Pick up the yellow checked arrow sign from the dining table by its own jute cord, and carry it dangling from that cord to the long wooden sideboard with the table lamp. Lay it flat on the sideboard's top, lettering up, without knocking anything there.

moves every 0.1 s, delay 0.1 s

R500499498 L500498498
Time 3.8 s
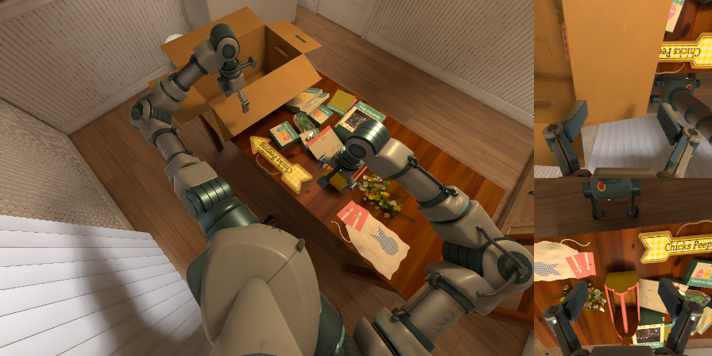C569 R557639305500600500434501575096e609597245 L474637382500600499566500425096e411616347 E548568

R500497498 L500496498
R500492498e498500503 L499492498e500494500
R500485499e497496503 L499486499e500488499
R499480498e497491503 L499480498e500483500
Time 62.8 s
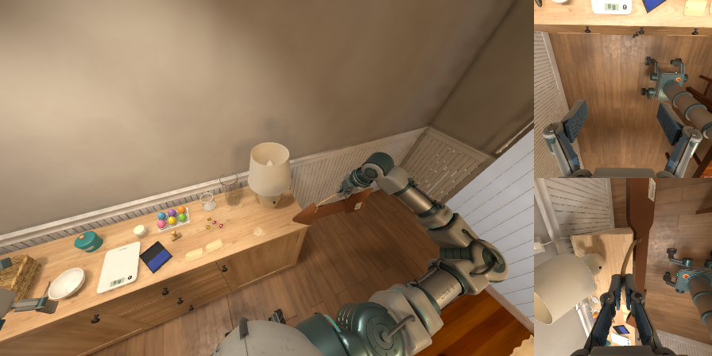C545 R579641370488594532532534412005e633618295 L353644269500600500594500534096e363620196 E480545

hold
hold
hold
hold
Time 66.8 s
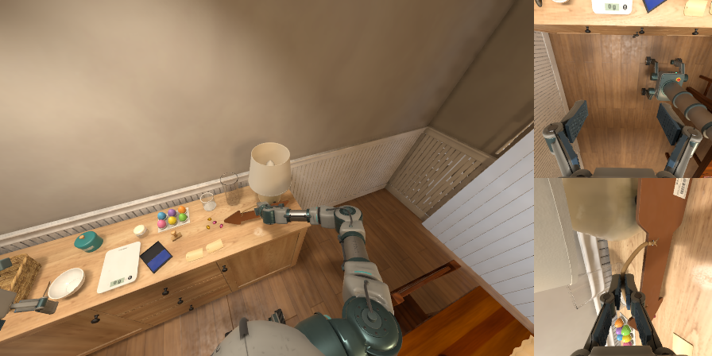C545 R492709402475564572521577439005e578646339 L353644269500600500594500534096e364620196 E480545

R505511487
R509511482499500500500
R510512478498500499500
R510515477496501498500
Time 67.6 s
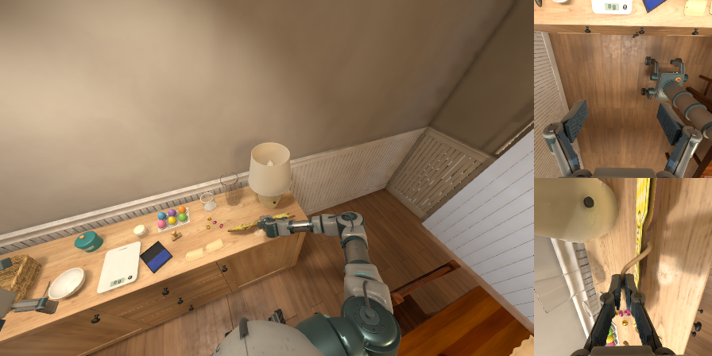C545 R498723387478573564524568431005e582651337 L353644269500600500594500534096e364620196 E480545

R506522486490500497500
R505521487491500497500
R505520488491500497500
R505518487493500497500
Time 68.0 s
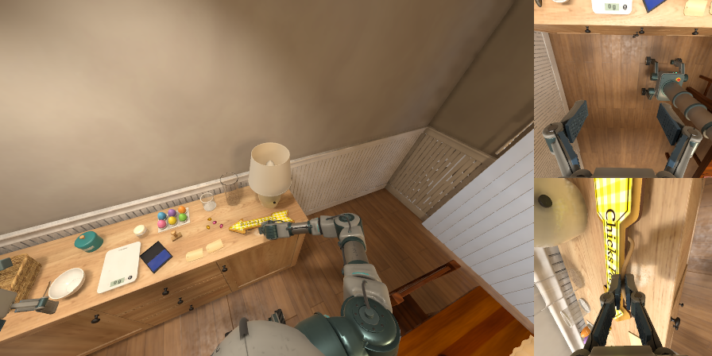C545 R500733381482583553527556422005e580653336 L353644269500600500594500534096e364620196 E480545

R505516486494499498500
R505514487496500499500
R505511489498500499500
R505508490
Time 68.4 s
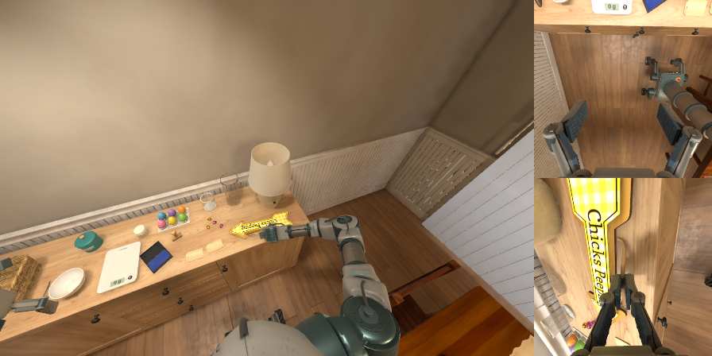C545 R501740376484586548529550418005e580655335 L353644269500600500594500534096e364620196 E480545

R504505492
R503502496
R502500498
hold
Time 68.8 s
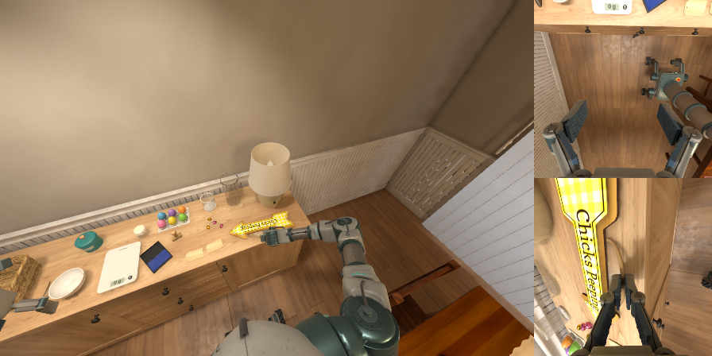C545 R502742374484586548529550419005e580656335 L353644269500600500594500534096e364620196 E480545

hold
hold
hold
hold
R502498500
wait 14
R501499499500500500523
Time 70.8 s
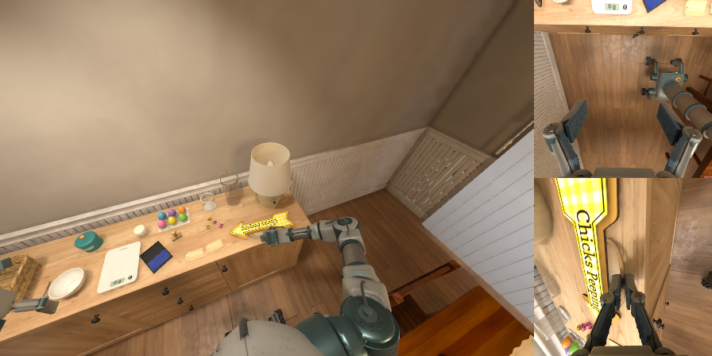C545 R502742374484586548529550419005e580656335 L353644269500600500594500534096e364620196 E480545

hold
hold
hold
hold
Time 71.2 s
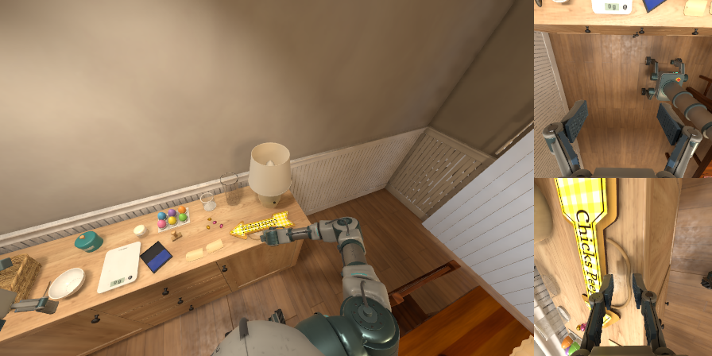C545 R502742374484586548529550418028e580656335 L353644269500600500594500534096e364620196 E480545

R504489493e504493502
R507475485500500501540
R510467475500500501540
R512468467500500500537
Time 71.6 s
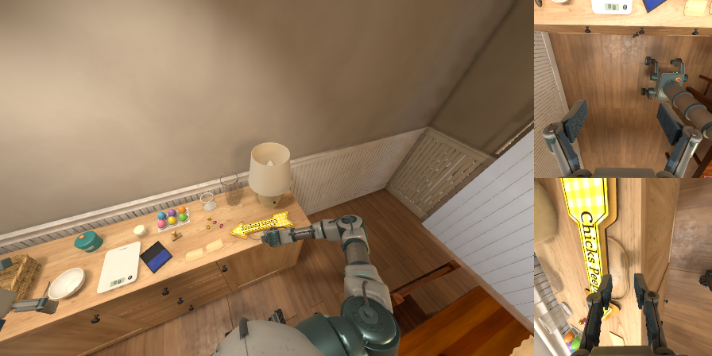C545 R505734368483586548529550418048e586652334 L353644269500600500594500534096e364620196 E480545

R514471461
R516473457
R515477458e516493495
R513480464
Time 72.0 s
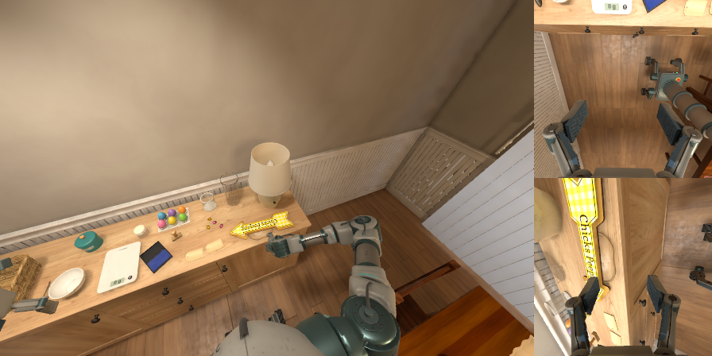C545 R510722351483586548529551419069e595648332 L353644269500600500594500534096e364620196 E480545

R508487477
R504495490
R502499498
hold
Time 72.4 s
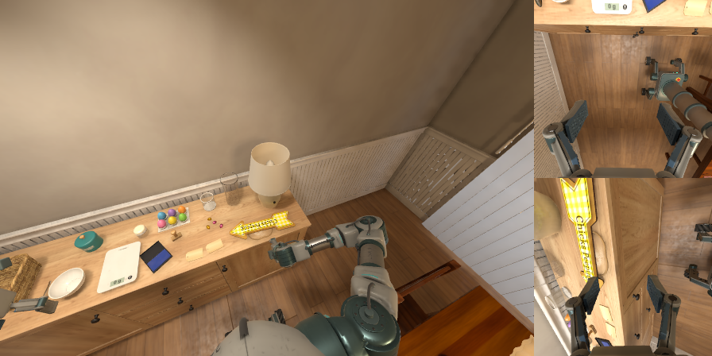C545 R512719345483586548529550419070e597648331 L353644269500600500594500534096e364620196 E480545

hold
hold
hold
hold
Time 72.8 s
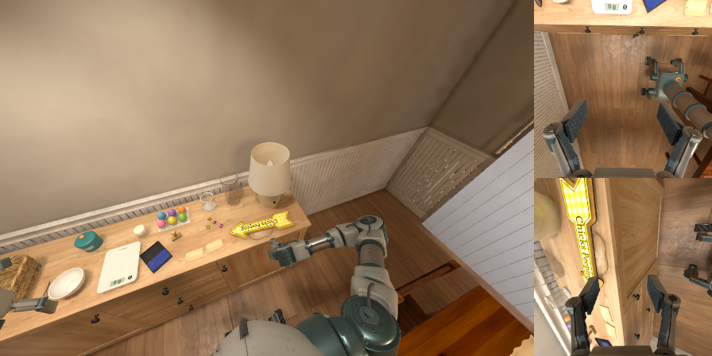C545 R512719345483586548529550418070e597647331 L353644269500600500594500534096e364620196 E480545

hold
hold
hold
hold
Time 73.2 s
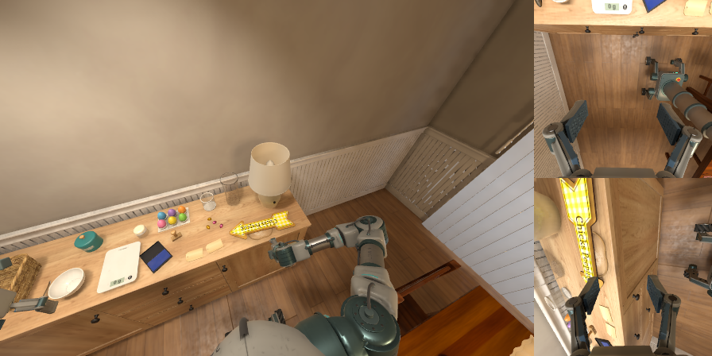C545 R512719345483586548529550418070e597647331 L353644269500600500594500534096e364620196 E480545

done
